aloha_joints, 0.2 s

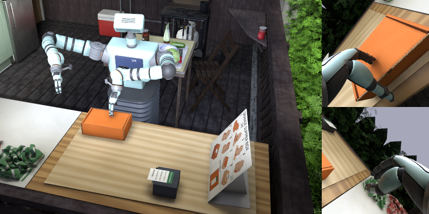R joints 97 96 -81 116 85 -34 48, 554 -263 231, 37 22 -90, 85 31 42, 21, tips 13 23 104, 18 57 105, 4 56 105. L joints 108 43 -86 111 101 -95 125, 468 15 105, -13 0 -99, -99 -3 13, 81, tips 12 10 103, 17 -88 105, 3 -89 105. Torso joints 234. Base. Camera 2037 615 1263, -81 -17 -56, -22 97 4
[1.882, 0.747, -1.496, 1.937, 1.758, -1.661, 2.179, 1.00, 0.012, 0.010, 0.103, 0.017, -0.088, 0.105, 0.003, -0.089, 0.105, 1.700, 1.669, -1.409, 2.018, 1.491, -0.601, 0.845, 0.27, 0.013, 0.023, 0.104, 0.018, 0.057, 0.105, 0.004, 0.056, 0.105, 0.234, 0.000, 0.000, 0.000]

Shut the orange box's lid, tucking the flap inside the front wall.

[1.915, 0.789, -1.465, 1.960, 1.786, -1.664, 2.128, 1.00, 0.012, 0.010, 0.103, 0.017, -0.089, 0.105, 0.004, -0.089, 0.105, 1.701, 1.670, -1.408, 2.019, 1.490, -0.602, 0.847, 0.27, 0.013, 0.023, 0.105, 0.018, 0.057, 0.105, 0.004, 0.056, 0.105, 0.234, 0.000, 0.000, 0.000]
